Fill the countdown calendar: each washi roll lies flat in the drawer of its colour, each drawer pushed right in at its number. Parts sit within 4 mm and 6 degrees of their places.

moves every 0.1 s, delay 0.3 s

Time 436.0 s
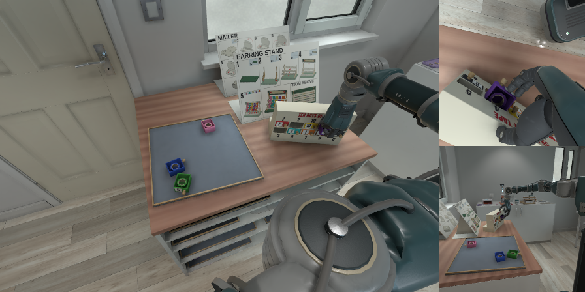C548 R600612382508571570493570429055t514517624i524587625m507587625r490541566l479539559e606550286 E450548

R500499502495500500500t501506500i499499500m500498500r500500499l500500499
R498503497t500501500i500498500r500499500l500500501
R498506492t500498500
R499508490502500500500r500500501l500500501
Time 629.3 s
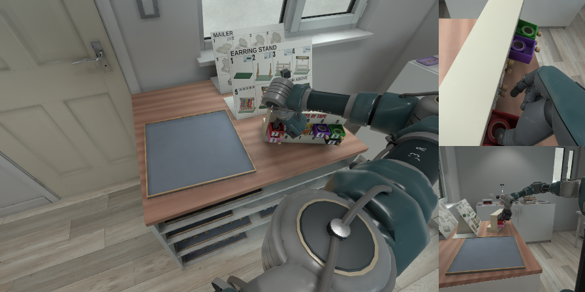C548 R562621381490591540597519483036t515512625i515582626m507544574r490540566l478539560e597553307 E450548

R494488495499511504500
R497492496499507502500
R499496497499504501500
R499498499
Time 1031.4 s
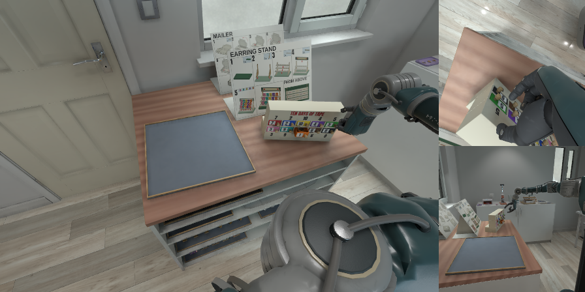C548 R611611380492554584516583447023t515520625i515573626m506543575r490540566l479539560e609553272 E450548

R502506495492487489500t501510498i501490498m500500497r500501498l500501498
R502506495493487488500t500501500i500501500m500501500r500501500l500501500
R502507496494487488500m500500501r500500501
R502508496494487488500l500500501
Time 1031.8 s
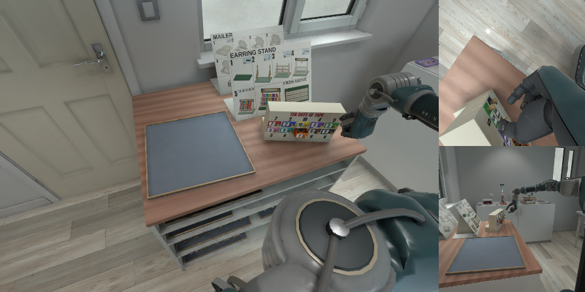C548 R613614378484566573538572443014t515526625i516566626m506543574r490540566l479539560e609550275 E450548

R501509497495487487500e498498508
R500509499496487487500
R499509500497488487500
R499510501497488486500
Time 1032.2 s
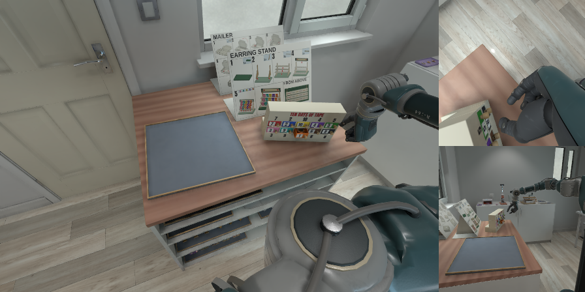C548 R614618375483576563561558446012t515528624i516566626m506543574r490540566l479540560e608546278 E450548

R498510502498488485500
R498510504500488485500
R497509505501488486500
R497509506502488486500
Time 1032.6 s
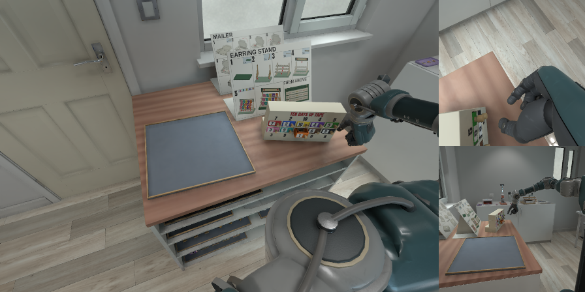C548 R615622375488582556579542456013t515527625i516566626m506543574r490540566l479540560e607544281 E450548

R497509507503488486500
R497509507504489486500
R496509508505489486500e497506511
R495508508506489486500e498509509
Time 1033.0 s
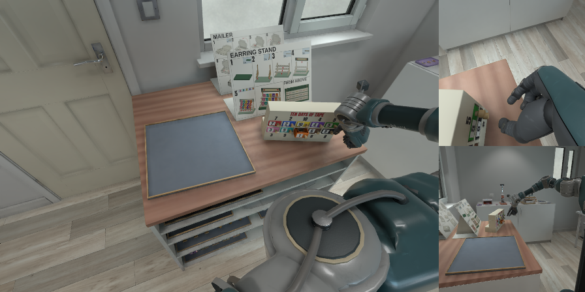C548 R615626377495583555593524472013t515527625i516566626m506543574r490540566l479540560e606542285 E450548

R496506507505491489500
R497504505504494493500
R498502502503497496500
R499500500
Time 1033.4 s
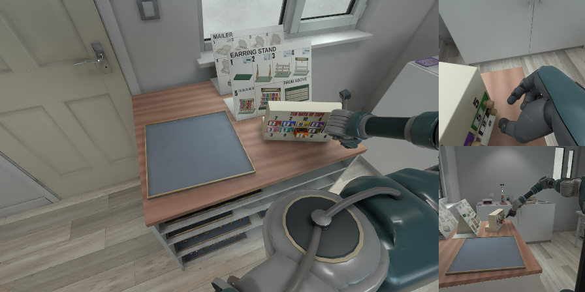C548 R614630381501579561599506490013t515527625i516566626m506543574r490540566l479540560e605543288 E450548

hold
hold
R499500500
R499501502
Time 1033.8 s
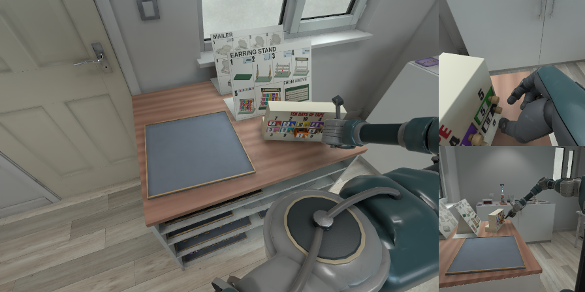C548 R613631382503577564600499496013t515527625i516566626m506543574r490540566l479540560e605545290 E450548

R499501505
R500502507
R499502507
R499502506t500504500i500497500
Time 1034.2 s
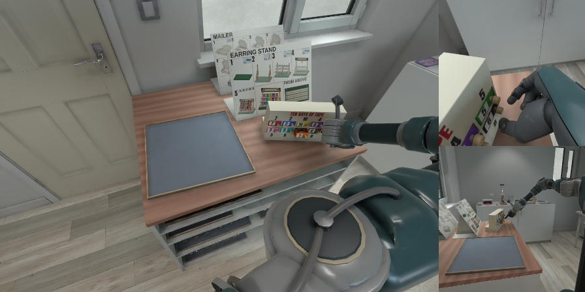C548 R613632383503577564600500495013t515527625i516566626m506543574r490540566l479540560e604545290 E450548

R500501505t500506500i500494500
R499501503t500506500
R499500501t500505500i500494500
Rt500505500i501494500
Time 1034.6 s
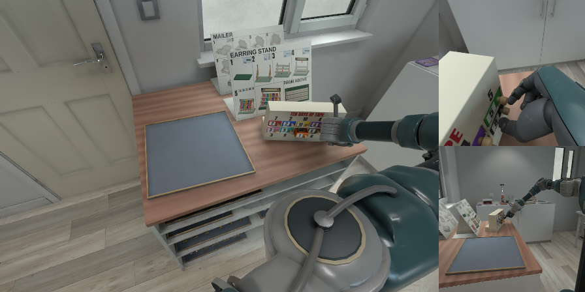C548 R614633386503577564600500495010t515529625i516565626m506543574r490540566l479540560e603546293 E450548

Rt500505500i501493500
Rt500500499i501492499
Rt500507498i501492497
R499500500t501517494i503483493m500500497r500500497l500500498
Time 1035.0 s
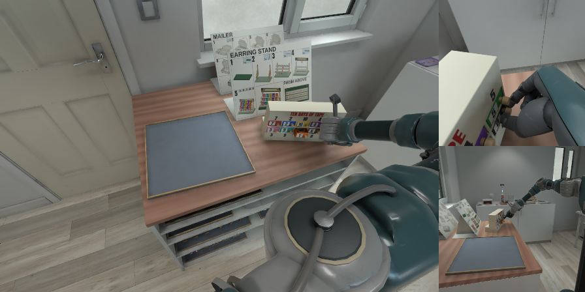C548 R614633387503577564600500495002t515535625i516559626m506543574r490540566l479540560e603546294 E450548

Rt502519493i503484493
Rt501515495i502487495m500500497r500500497l501500497
Rm500500497r500500497
Rt501513496m500500497r500500497l501501498
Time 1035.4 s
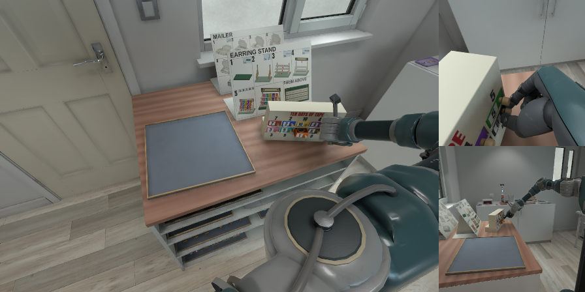C548 R614633387503577564600500495000t515535625i516556626m506543573r490540565l479540558e603546294 E450548

Rm500500497r500500497l500500498
hold
R499500499m500500497r500500497l500500498
R499500498
R499500497m500500497r500501498l500501498
R499500497
R499500497m500501498r499501499l500501498
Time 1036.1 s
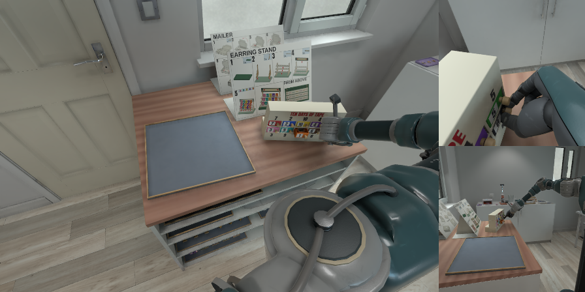C548 R614633387503577564600500495000t515536624i516557626m506544567r490540559l479540554e603546294 E450548

Rt501517494i503484494m500501498r499501499
Rt501520493i503481492l500501499
R499499498t502522491i504478490r500501499
Rt502525490i505476489r500501499
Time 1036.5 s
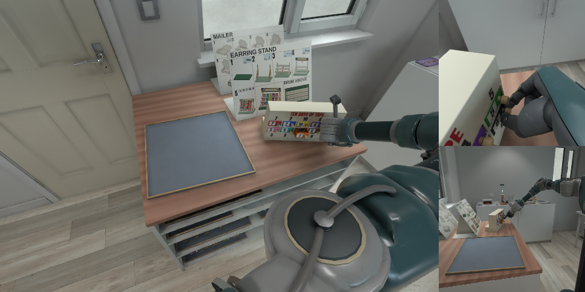C548 R614633386503577564600500495000t516536624i516557626m506544564r490541557l478541552e603546293 E450548

Rt503528487i506472486r500502499
hold
R499500498
R499500497
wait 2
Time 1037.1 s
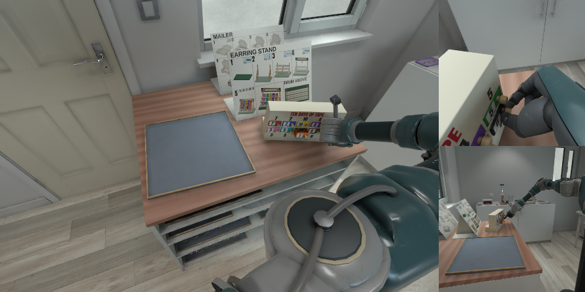C548 R614633386503577564600499495000t516537624i516556626m506545563r490543556l478542551e603546293 E450548

R499500498
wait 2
R499499498
R499499497
R498500496
R498500495
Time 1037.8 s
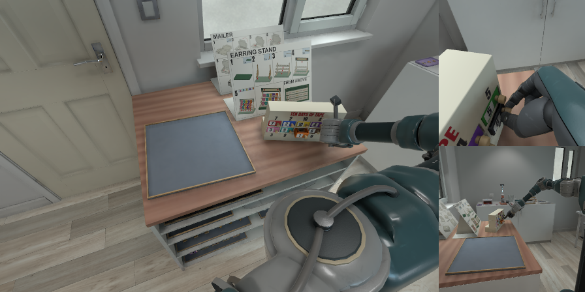C548 R614633385503577564600499495000t516537624i516556626m506545563r490543556l478542551e603546293 E450548

R499499495
R499499494
R499499495
R499500496
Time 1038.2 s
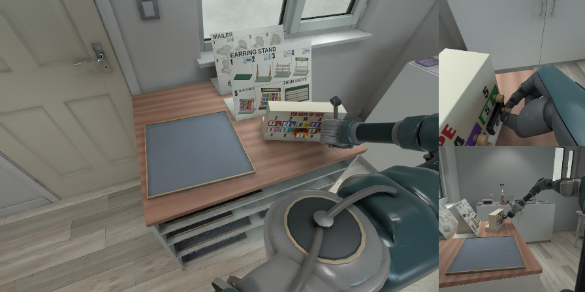C548 R614633384503577564600499495000t516537624i516556626m506545563r490543556l478542551e604546292 E450548

R499500497
hold
hold
R499499499
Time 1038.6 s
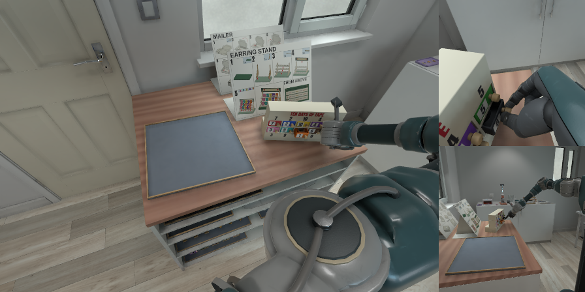C548 R614633383503577564600499495000t516537624i516556626m506545563r490543556l478542551e604545291 E450548

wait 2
R499499498
R499499497t502527488
R499499496
R499499495
R499499495
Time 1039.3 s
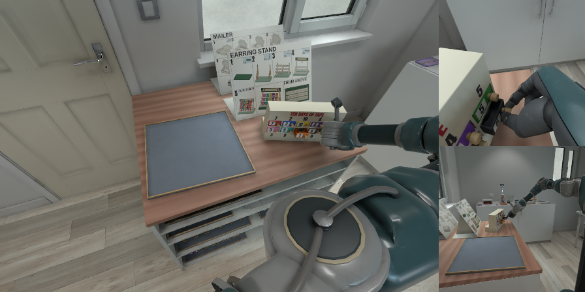C548 R614633382503577564600499495000t516537624i516556626m506545563r490543556l478542551e604545291 E450548

R499500495
R498500495
R498499495
R499499496
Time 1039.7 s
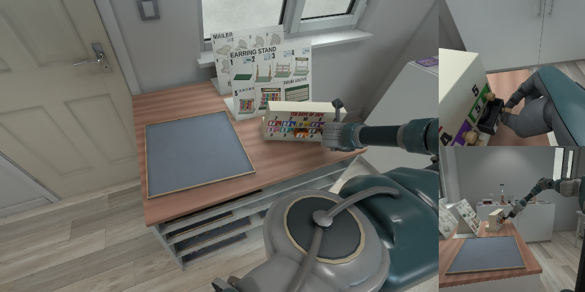C548 R614633381503577564600499495000t516536624i516556626m506545563r490543556l478542551e604545290 E450548

hold
hold
hold
hold
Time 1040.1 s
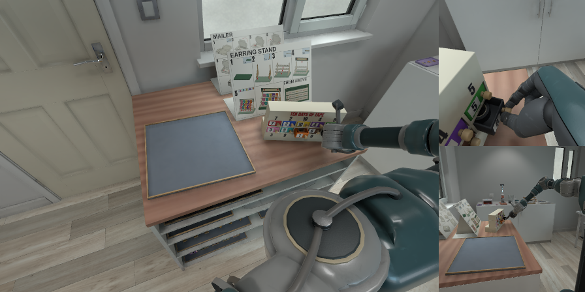C548 R613633379503577564600500495000t516536624i516556626m506545563r490543556l478542551e605544289 E450548

R499499498
R499499496e501503498
R499499495
R499499494
R499499494
R499500494
R499500494
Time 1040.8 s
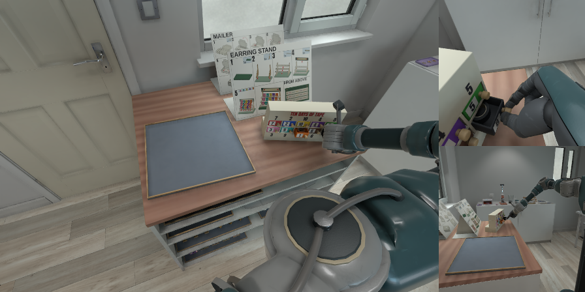C548 R613633379503577564600500495000t516536624i516556626m506545563r490543556l478542551e605545288 E450548

R499499494
R499499494
R499499495
R499499496
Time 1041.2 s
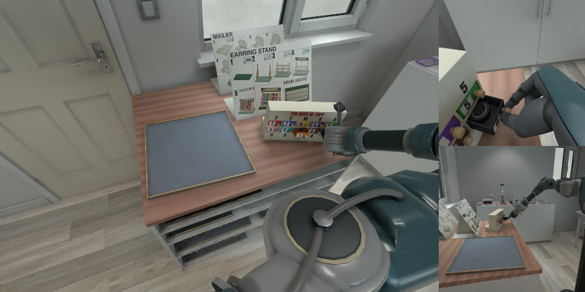C548 R613633377503577564600499495000t516536624i516556626m506545563r490543556l478542551e606544287 E450548

R499499497
hold
hold
hold
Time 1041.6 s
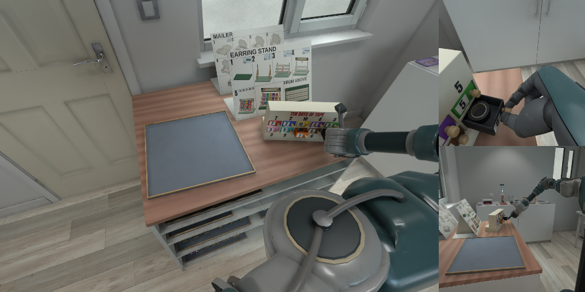C548 R613633375503577564600500495000t516537624i516556626m506545563r490543556l478542551e606544286 E450548

Rt500514495i502485494
Rt501500500i500499500
Rt500499500i500501500
Rt500499500i500502500
Rt500499499i500502499
Rt500498500i500502500
Rt500492500i499508500m500499504r500498503l501498502
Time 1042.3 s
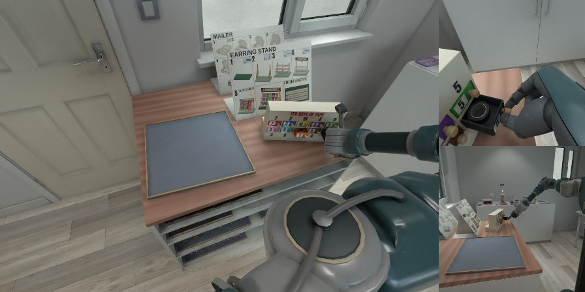C548 R613633375503577564600500495002t516534625i516558626m506545563r490543556l478542551e606544286 E450548

Rt499493500r500499503l500499503
Rt499496500m500498505r500498506l500498506
Rm500500506l500499504
Rm500500505
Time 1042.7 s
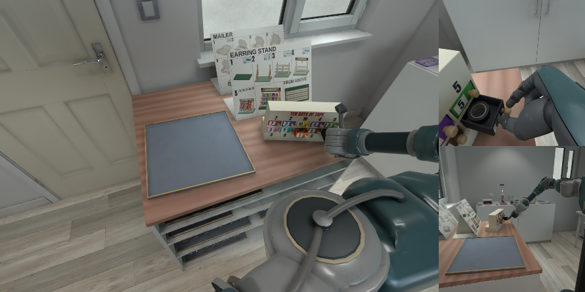C548 R613633375503577564600500495007t516531624i516561626m506544564r490543557l478541551e606544286 E450548

Rm500501504r500500502l501500502
Rr500500502
Rm500500502r500500502
R498497499r500500502l500500501
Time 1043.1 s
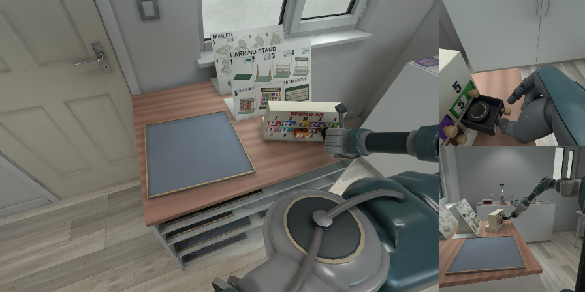C548 R613633375503577564600500495014t515527624i515567626m507543571r490541562l478539557e606544286 E450548

R498494498l500500501
R499489497r500499501
R499484496499500500500
R500484498497500502500t500495500i500505500
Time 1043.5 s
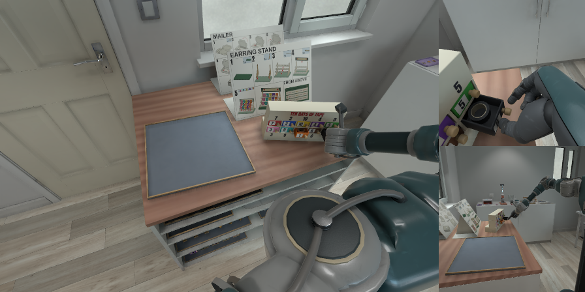C548 R613632375503577564600500495013t515527624i515567626m507543574r490541565l478539559e606543285 E450548

R501489502495501504500t500490500i500510500
R503494507493503506500t500486500i500514500e498495505
R504496510492503506500
R504497510491503507500
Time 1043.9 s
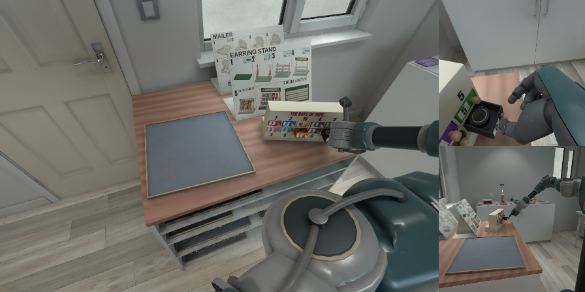C548 R613627374502579562600501495017t515524624i515570626m507543574r490540566l478539559e606540283 E450548

R503498510491503507500
R503498510491503507500
R503498509491503507500
R502498508492503506500
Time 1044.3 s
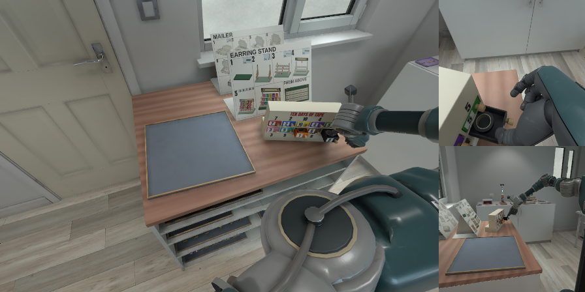C548 R615626377497585552599510490035t515512624i515582626m507543574r490540566l478539559e605538285 E450548

R501498505495502504500
R500499502497501503500
R500499500
R499499500500500500500
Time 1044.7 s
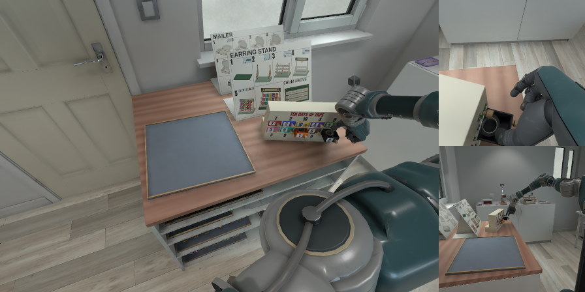C548 R617626381490590542597518484036t515512624i515582626m507543574r490540566l478539559e603537291 E450548

hold
hold
R500505503
R502510506
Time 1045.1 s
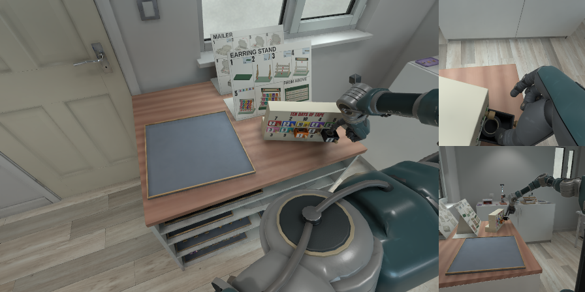C548 R617626381489591540597519483036t515512624i515582626m507543574r490540566l478539559e603538292 E450548

R503513507
R503512505
R503511504e497510510
R503509502e498510508
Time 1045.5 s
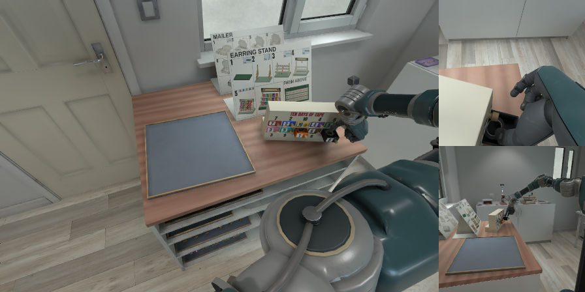C548 R618629383489591540597519483036t515512624i515582626m507543574r490540566l478539559e602539294 E450548

R501506500
R500503497
R499501495
R499500494
